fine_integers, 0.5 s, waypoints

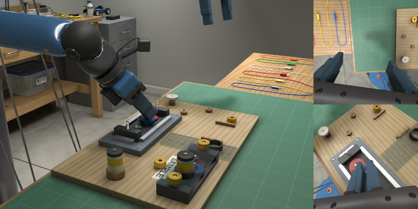R 421 -210 66, 52 36 -77, 57 -82 0, 11. L 592 110 230, 19 -11 -98, -59 -80 -3, 94. Base. Camera 501 -938 370, -8 93 -37, 100 8 0
42134,-21021,6560,-26519,-8325,-9534,1100,59162,10981,23013,29269,-9691,3298,9400,0,0,0

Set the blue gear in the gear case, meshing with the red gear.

42094,-21030,6391,-26524,-8308,-9521,2600,59181,10982,23001,29268,-9691,3300,9400,14,4,2
